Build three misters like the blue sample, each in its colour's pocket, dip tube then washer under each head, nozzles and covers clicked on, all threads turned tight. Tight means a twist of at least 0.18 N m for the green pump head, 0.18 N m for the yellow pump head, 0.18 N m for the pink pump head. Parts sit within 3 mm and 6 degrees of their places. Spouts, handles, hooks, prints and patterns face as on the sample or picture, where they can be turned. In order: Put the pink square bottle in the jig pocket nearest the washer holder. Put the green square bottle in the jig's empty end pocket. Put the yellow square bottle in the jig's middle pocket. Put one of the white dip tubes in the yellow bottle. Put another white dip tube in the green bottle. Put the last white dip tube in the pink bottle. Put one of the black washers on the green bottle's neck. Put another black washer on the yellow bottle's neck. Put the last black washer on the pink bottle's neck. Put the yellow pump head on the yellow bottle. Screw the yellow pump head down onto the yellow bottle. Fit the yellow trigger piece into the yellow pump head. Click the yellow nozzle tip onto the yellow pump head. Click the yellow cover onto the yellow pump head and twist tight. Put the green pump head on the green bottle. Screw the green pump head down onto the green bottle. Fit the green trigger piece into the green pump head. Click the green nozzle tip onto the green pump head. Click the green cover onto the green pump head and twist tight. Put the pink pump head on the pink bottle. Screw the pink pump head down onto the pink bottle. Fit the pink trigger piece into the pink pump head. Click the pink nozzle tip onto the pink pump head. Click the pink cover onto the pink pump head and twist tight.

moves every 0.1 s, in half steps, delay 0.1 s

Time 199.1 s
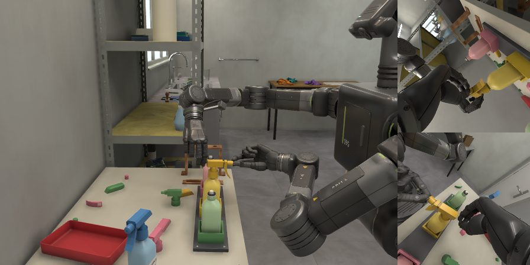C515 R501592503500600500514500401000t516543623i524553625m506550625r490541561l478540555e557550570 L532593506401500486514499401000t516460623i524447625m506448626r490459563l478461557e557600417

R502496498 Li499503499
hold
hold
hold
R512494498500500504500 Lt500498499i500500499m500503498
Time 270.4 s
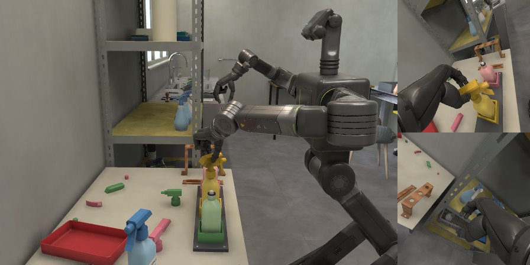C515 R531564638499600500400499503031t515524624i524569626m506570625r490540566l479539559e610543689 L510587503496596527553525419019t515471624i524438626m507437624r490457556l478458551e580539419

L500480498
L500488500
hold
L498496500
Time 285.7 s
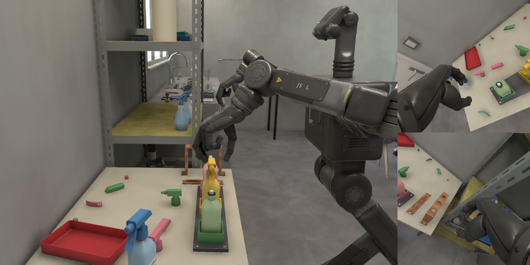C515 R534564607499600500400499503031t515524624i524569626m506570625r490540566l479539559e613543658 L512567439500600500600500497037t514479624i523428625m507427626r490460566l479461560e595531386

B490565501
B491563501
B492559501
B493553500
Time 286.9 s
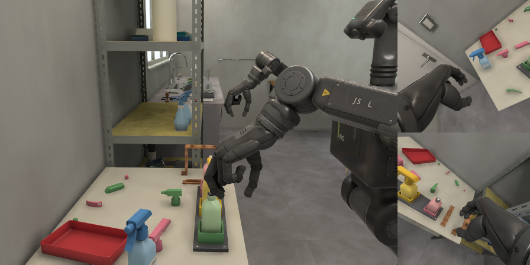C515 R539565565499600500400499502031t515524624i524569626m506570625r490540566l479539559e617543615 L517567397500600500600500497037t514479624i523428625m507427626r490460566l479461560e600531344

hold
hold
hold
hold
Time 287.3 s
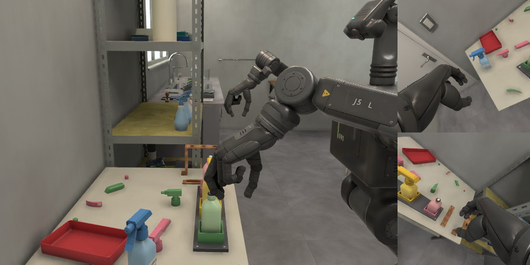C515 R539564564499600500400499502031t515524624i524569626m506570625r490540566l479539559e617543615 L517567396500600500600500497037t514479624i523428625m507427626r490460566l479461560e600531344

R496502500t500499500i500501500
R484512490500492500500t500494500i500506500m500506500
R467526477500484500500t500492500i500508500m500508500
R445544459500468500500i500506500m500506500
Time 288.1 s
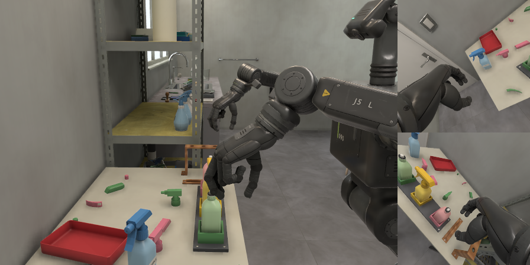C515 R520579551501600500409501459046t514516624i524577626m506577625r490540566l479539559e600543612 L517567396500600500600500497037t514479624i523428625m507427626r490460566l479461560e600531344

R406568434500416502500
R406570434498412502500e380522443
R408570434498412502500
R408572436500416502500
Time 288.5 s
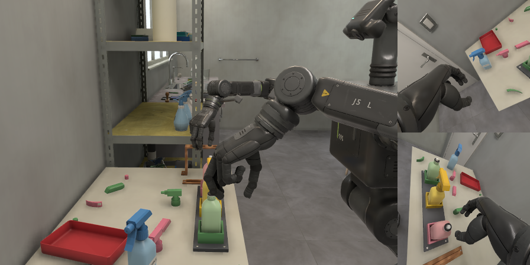C515 R504591540501600500441501419046t514516624i524577626m506577625r490540566l479539559e583546605 L517567396500600500600500497037t514479624i523428625m507427626r490460566l479461560e600531344

R412572438500422502500
R418572442500432502500
R427570448500442502500
R447562461500458502500
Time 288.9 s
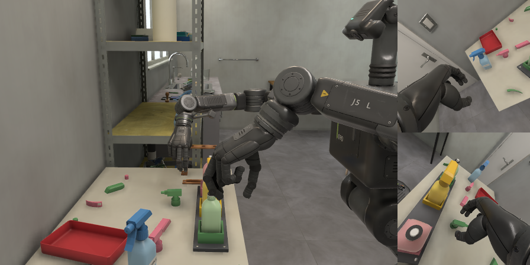C515 R485608526501600500493500400046t514516624i524577626m506577625r490540566l479539559e554557578 L517567396500600500600500497037t514479624i523428625m507427626r490460566l479461560e600531344

R465552475500472502500
R482532490500486504500
hold
hold
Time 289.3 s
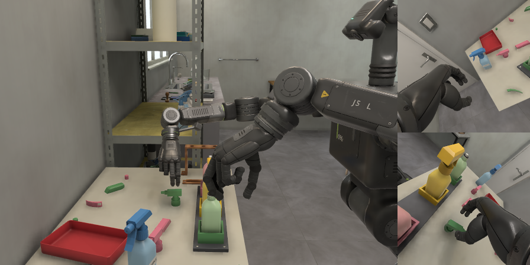C515 R480615522500600500506500400046t514516624i524577626m506577625r490540566l479539559e548560565 L517567396500600500600500497037t514479624i523428625m507427626r490460566l479461560e600531343

R502498504500500500500
R502498502
hold
hold
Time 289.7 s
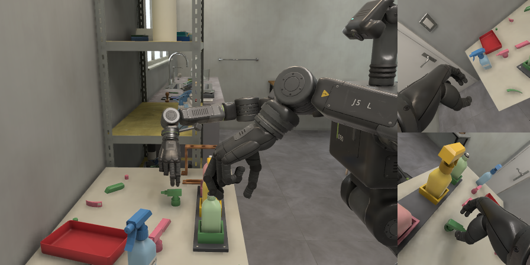C515 R480615522500600500506500400046t514516624i524577626m506577625r490540566l479539559e548560565 L517567396500600500600500497037t514479624i523428625m507427626r490460566l479461560e600531343

hold
R502496506
hold
hold
R504498502
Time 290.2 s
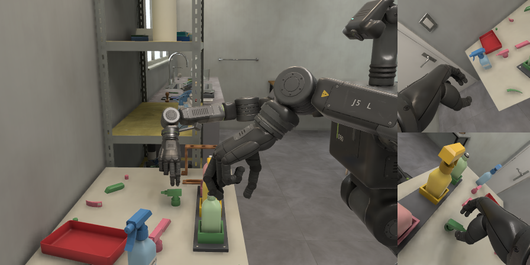C515 R480615523500600500506500400046t514516624i524577626m506577625r490540566l479539559e548560565 L517567396500600500600500497037t514479624i523428625m507427626r490460566l479461560e600531343

hold
hold
R502514502t501505500i500496500m500496500
R502528500t501510500i500490500m500490500
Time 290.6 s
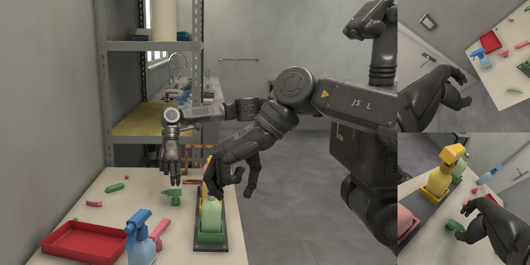C515 R480615523500600500506500400046t515516624i524577626m506577625r490540566l479539559e548560566 L517567396500600500600500497037t514479624i523428625m507427626r490460566l479461560e600531344

R504542500t500512500i500487500m500488500e500514490
R502542500t500511500i500487500m500488500
R502538502t500510500i500494500
R502530502t500503500i500494500m500495500
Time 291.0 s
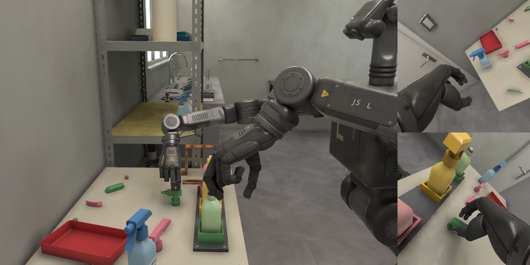C515 R480623523500600500506500400018t515530624i524562626m506563626r490540566l479539559e548564563 L517567396500600500600500497037t514479624i523428625m507427626r490460566l479461560e600531343

R502514502t500499499i500498499m500499499
R502506502t500505498i499495498m500497498r500500499l500500499
Rt501513496i499494498m500495498r500500497l500500497
Rt502517495i499493498m499493498
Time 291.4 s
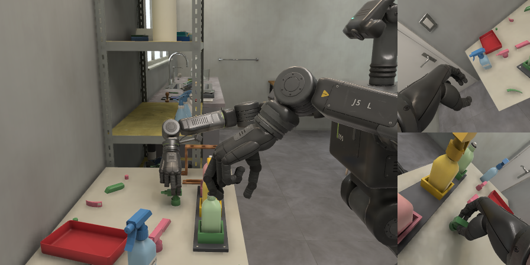C515 R480626523500600500506500400015t515530624i524560625m506561625r490540565l479539559e548565563 L517567396500600500600500497037t514479624i523428625m507427626r490460566l479461560e600531343

Rr500500497l501500497
Rt502516495i498492497r500500497
Rm500493497l501501498
R502492502r500500497l500501498
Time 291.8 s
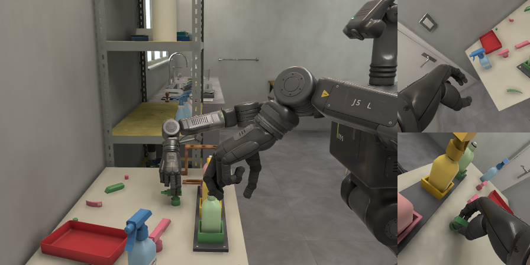C515 R480626523500600500506500400013t515532624i523559625m506560625r491540561l479539555e548565563 L517567396500600500600500497037t514479624i523428625m507427626r490460566l479461560e600531344

R502478502l500500498
R506454494500506500500r500501497l500500498
R512430482500514502500
R521412463500528502500e522456561
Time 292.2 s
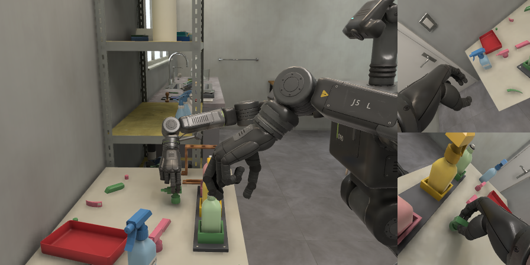C515 R481621522500600500504500400013t515532624i523559625m506560625r491540558l479540553e550562567 L517567396500600500600500497037t514479624i523428625m507427626r490460566l479461560e600531343

R535404443500542500500r499501499l500501499
R544404425498554500500
R548410417498562500500
R548418413498566498500r500501499l500501499
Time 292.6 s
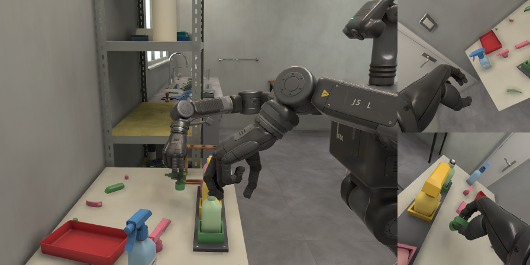C515 R487603510499600501474500404013t515532624i523559625m506560625r490541557l479541551e554551578 L517567396500600500600500497037t514479624i523428625m507427626r490460566l479461560e600531343

R548426413498566498500
R550434411498564498500
R552442407498562500500e483422460
R553446403498562500500e474428441
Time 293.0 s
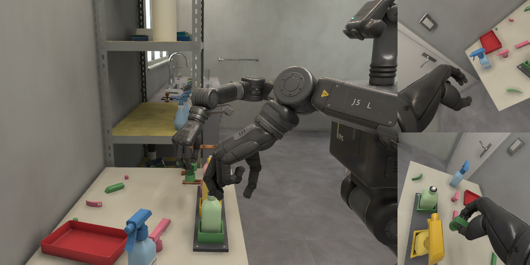C515 R496589492500600501435500424013t515532624i523559625m506560625r490542556l478542551e553536575 L517567396500600500600500497037t514479624i523428625m507427626r490460566l479461560e600531344

R555460401500558498500e470440421
R555474401500552498500e468454407
R544496421500538500500
R529508449498524500500
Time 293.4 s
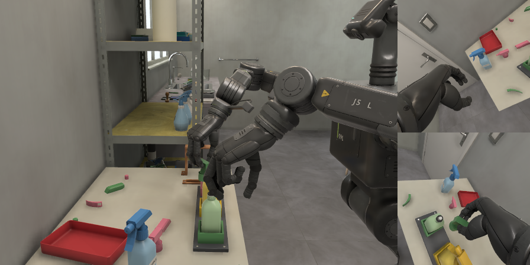C515 R507582472500600501412500453013t515532624i523559625m506560625r490542556l478542551e547527559 L517567396500600500600500497037t514479624i523428625m507427626r490460566l479461560e600530344

R515514476498514500500
R508508490
R504502498500502500500
hold
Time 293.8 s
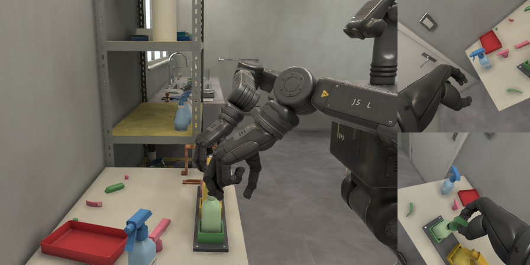C515 R509584467500600500408500461013t515532624i523559625m506560625r490542556l478542551e546527555 L517567396500600500600500497037t514479624i523428625m507427626r490460566l479461560e600530344

R504498500
hold
hold
hold
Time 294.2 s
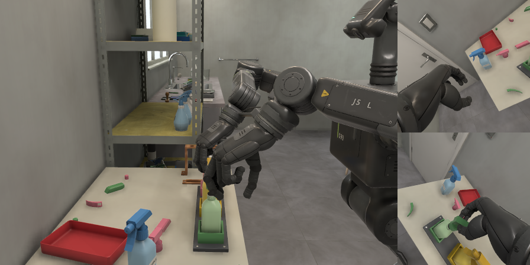C515 R509585466500600501408500461013t515532624i523559625m506560625r490542556l478542551e546527554 L517567396500600500600500497037t514479624i523428625m507427626r490460566l479461560e600530344

hold
R502502502
R502506502500498502500
R502510502
R502510502500496502500
R502510502
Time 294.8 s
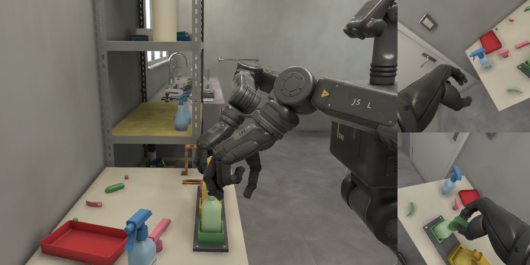C515 R509586466499600501408499460013t515532624i523559625m506560625r490542556l478542551e545528555 L517567396500600500600500497037t514479624i523428625m507427626r490460566l479461560e600530344

R502510502
R502512502
R504512502
R502510502
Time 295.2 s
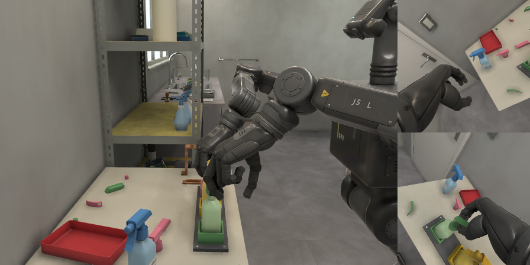C515 R509589466499600501409499459013t515532624i523559625m506560625r490542556l478542551e545530555 L517567396500600500600500497037t514479624i523428625m507427626r490460566l479461560e600530344

R502510502498500502500
R502508502
hold
hold
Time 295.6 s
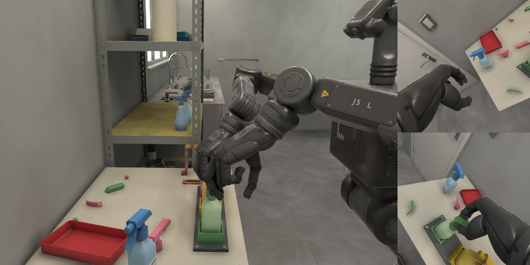C515 R510591466498600500409498459013t515532624i523560625m506560625r490542556l478542551e545531555 L517567396500600500600500497037t514479624i523428625m507427626r490460566l479461560e600530344

R502500502500526500500e497490476
R500500502500554500500
R500500502502582500500
R502500502500598498500e488494410
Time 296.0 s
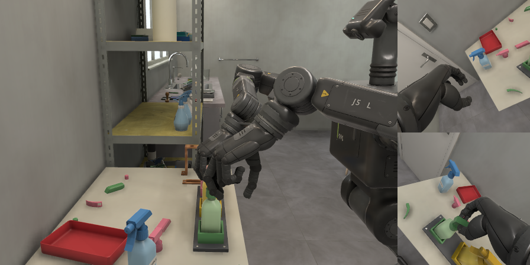C515 R509591467498600500402498481013t514532624i523559625m506560625r490542556l478542551e543530548 L517567396500600500600500497037t514479624i523428625m507427626r490460566l479461560e600531344

R502500502500610500500
R502500504500608500500e497506398
R502500502502596500500e496526410
R504500504502576500500e496538432
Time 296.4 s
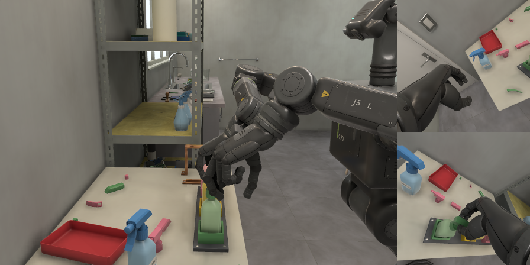C515 R509591467499600501413499550013t514532624i523559625m506560625r490542556l478542551e542531530 L517567396500600500600500497037t514479624i523428625m507427626r490460566l479461560e600531344

R504500504502544500500
R504500504500518500500
hold
hold
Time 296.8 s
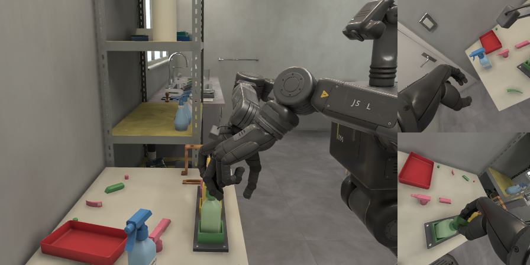C515 R509591467499600502430498571013t514532624i523559625m506560625r490542556l478542551e542535525 L517567396500600500600500497037t514479624i523428625m507427626r490460566l479461560e600531344

hold
R502498500t501508498i500496499m500496499
R502494500t500499500i500499500m500499500
R502486502i500501500m500501500
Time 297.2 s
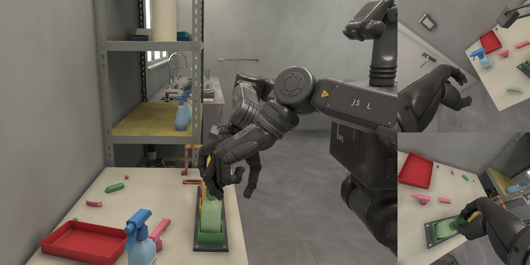C515 R509591467500600502430498571015t514531624i524560625m506561625r490542556l478542551e542534525 L517567396500600500600500497037t514479624i523428625m507427626r490460566l479461560e600531344

R502478502500496500500t500499500i499502500m500502500
R502470502500480500500t500499500i500503500m500503500
R502470500500458500500t500498500i500503500m500503500e505462528
R500478502498422500500t500492500i500509500m500509500r500500503l500499503e508452564
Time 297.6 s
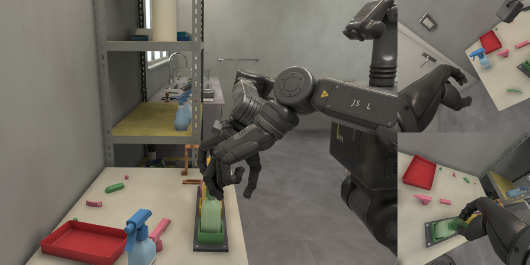C515 R509586466500600502421498561020t514529624i523563625m506564625r490542556l478542551e542531528 L517567396500600500600500497037t514479624i523428625m507427626r490460566l479461560e600531344

R502488502498392500500t501491500i500511500m500510500r500499504e507474596
R504498504500374500500m500508500r500498507l501498506
R502494500500372500500
R502498500498378500500r500500504l500500503
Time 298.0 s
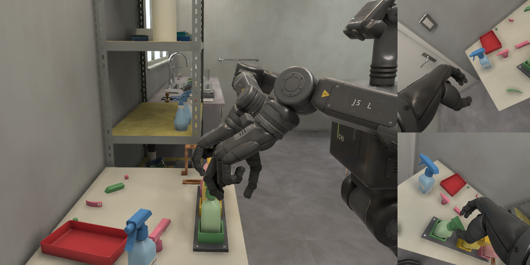C515 R509585466499600502401499487039t515520624i523574625m506574625r490540563l479539557e544529548 L517567396500600500600500497037t514479624i523428625m507427626r490460566l479461560e600531344

R502498500498386500500r500500502l500500502e516528586
R504498502498396502500r500500502l500500502
R502496500498402502500
R502500500498410500500
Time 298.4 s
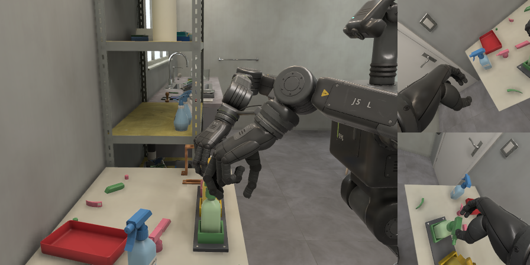C515 R510585466498600500435499424039t515520624i523574625m506574625r490540565l479540559e546534561 L517567396500600500600500497037t514479624i523428625m507427626r490460566l479461560e600530344

R500500502498412498500
R502498504498412500500e492536488
R502498502498410500500
R504498502500404500500
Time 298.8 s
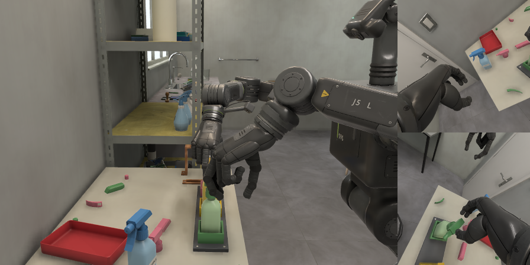C515 R510585466499600499490499401039t515520624i523574625m506574625r490540566l479540559e545542560 L517567396500600500600500497037t514479624i523428625m507427626r490460566l479461560e600531344

R504500502500394500500
R504500502498392500500e480516409
R504500502498398500500
R504500502498426502500
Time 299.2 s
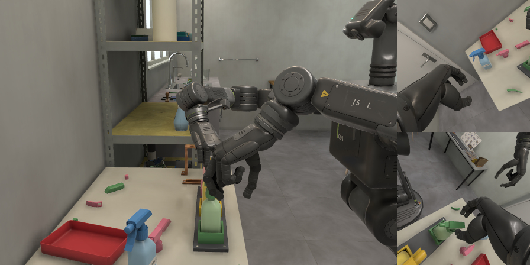C515 R510585466501600498557498418039t515520624i523574625m506574625r490540566l479540559e541547544 L517567396500600500600500497037t514479624i523428625m507427626r490460566l479461560e600531344

R504500504500460502500
hold
hold
R502498502
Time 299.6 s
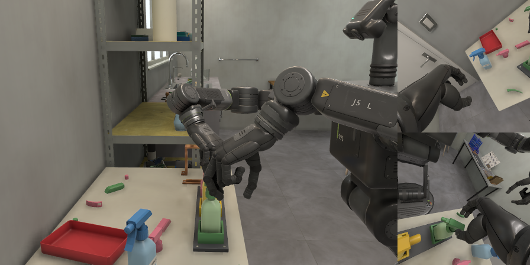C515 R510585466501600498570498429039t515520624i523574625m506574625r490540566l479540559e541547538 L517567396500600500600500497037t514479624i523428625m507427626r490460566l479461560e600531344

R502500500t500502500i500498500m500497500
R502512500t500508500i500492500m500491500
R502524502t500511500i501488500m500488500
R502528502t500510500i500488500m500487500
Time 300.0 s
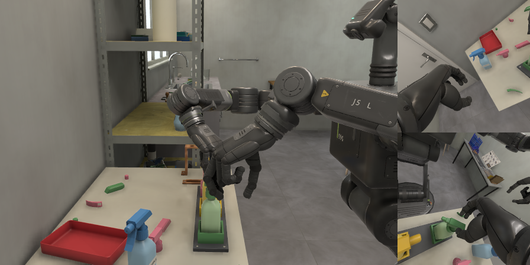C515 R510588466501600498570498429025t515527624i524566625m506566626r490540566l479540559e541548538 L517567396500600500600500497037t514479624i523428625m507427626r490460566l479461560e600531344

R502522504t500509501i500495500m500494500
R502512502t500498500i500497500m500499499
R502504502500504500500t501504498i500498499m500497498
R502502502500530500500t502511496i499495498m499494497r500500497l500500498
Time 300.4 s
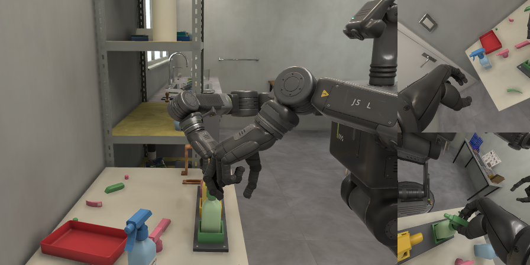C515 R510591466501600498570498428016t515529624i524560625m507561625r490540566l479540559e541550539 L517567396500600500600500497037t514479624i523428625m507427626r490460566l479461560e600531344

R500500502500560500500t502516494i499494497m499493497l501500497e508500564
R500498504500590500500t502515495r500500497
R502498502500608500500t502515495i499493498m500492497r500500497l501501498e518470594
R502498502498606500500t502515496r500500497l500500498
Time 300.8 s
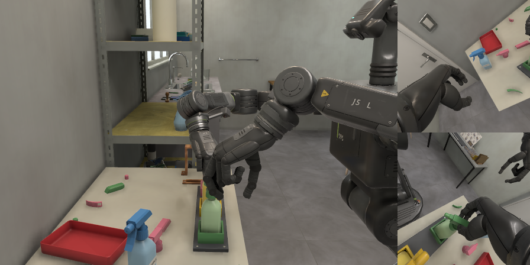C515 R510591466500600499532499405013t515531623i524559624m506560625r490540562l479540556e542550549 L517567396500600500600500497037t514479624i523428625m507427626r490460566l479461560e600530344

R502496500498596500500r500500497l500500498e517442556
R502498500498586500500m499492498r500500497l500500498
R502498500500584500500
R502498502500580500500i499494498r500501498l500501498e504464500
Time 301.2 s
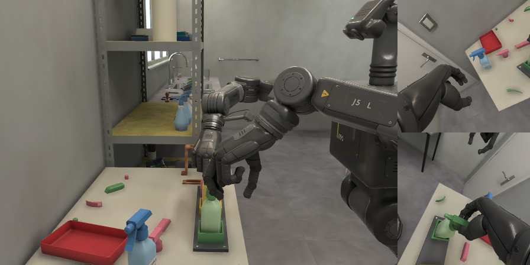C515 R510591466499600499468499405013t515531624i524558625m506560625r490540559l479540554e546540561 L517567396500600500600500497037t514479624i523428625m507427626r490460566l479461560e600531344

R502500502500580500500e496506490
R502500502500590500500e487548478
R500500502500608500500r499501499l500501499e481544452
R500500502500620500500
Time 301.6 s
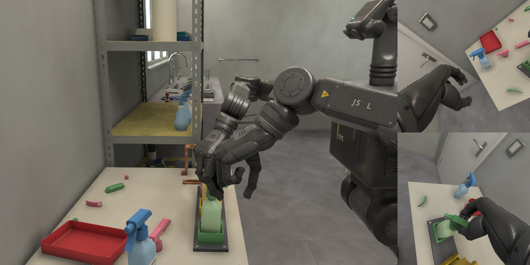C515 R510591466499600499415499447013t515531624i524559625m506560625r490541557l478541552e545542558 L517567396500600500600500497037t514479624i523428625m507427626r490460566l479461560e600531344

R500500502502626500500
R502500502502628500500r500502499e481482386
R502500504502630500500e489472378
R502500504502618500500e499460388
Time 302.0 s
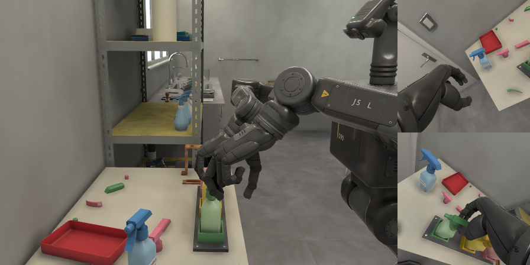C515 R509592466499600500404499529013t515531624i524559625m506560625r490543556l478542551e541539538 L517567396500600500600500497037t514479624i523428625m507427626r490460566l479461560e600531344

R504500504502600498500
R504498504502566498500
R504500502502532498500
hold
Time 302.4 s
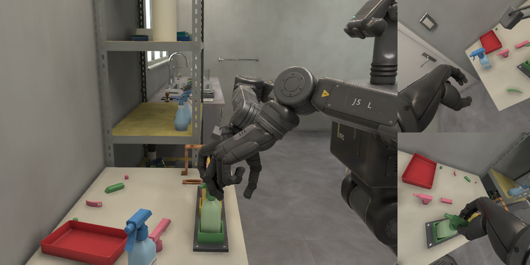C515 R509592467499600501429498571013t515531624i524559625m506560625r490543556l478542551e541537526 L517567396500600500600500497037t514479624i523428625m507427626r490460566l479461560e600530344

hold
hold
R502496502t501511497i499496499m500495498
R502494502t500503499i500499499m500498499
R502486502t500499500i500501500m500501500
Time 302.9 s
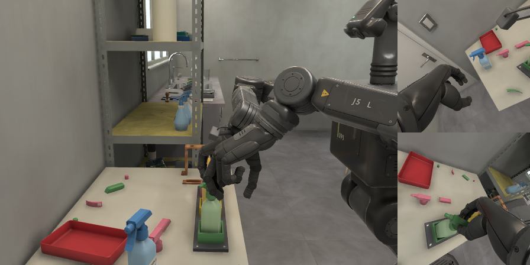C515 R509591467500600502430498571014t515531624i523559625m506560625r490543556l478542551e541537525 L517567396500600500600500497037t514479624i523428625m507427626r490460566l479461560e600530344

R502476502500496500500t500499500i500501500m500501500
R502470502500480500500t500499500i500502500m500502500e502472516
R502470502500458500500t500498500i500503500m500503500e503454530
R502478502500422500500t500494500i500507500m500508500r500499502l500499501e506452562
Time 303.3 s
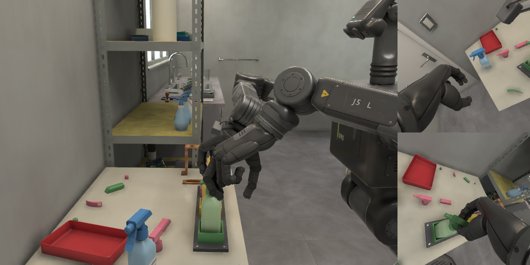C515 R509587467499600502421498561019t515528624i524562625m506563625r490543556l478542551e542532528 L517567396500600500600500497037t514479624i523428625m507427626r490460566l479461560e600531344

R502486502498392500500t500490500i500512500m500512500r500498504l501498503e504480594
R502492502498376500500t500493500r500497505l501497504e507502614
R504500502498372500500r500499506l501499505e511524612
R502498500498378500500i500502501
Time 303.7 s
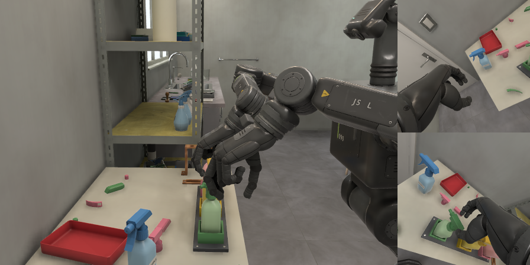C515 R509585466499600501401499486039t515520624i524573625m506574625r490540562l479539556e543530549 L517567396500600500600500497037t514479624i523428625m507427626r490460566l479461560e600531344

R502500500498388500500r500500504l500500503
R502498500498396500500e514526558
R502498500498404502500l500500502
R502498502498410500500r500500501
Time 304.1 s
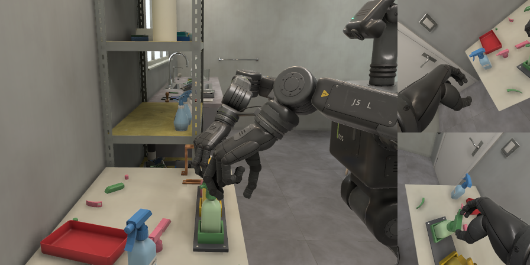C515 R510585466499600500429499429040t515519624i524574626m506575625r490540565l479539559e546535560 L517567396500600500600500497037t514479624i523428625m507427626r490460566l479461560e600531344

R502500502498412500500
R502500504498412500500e492538486
R502500502498410500500
R502498502500404500500
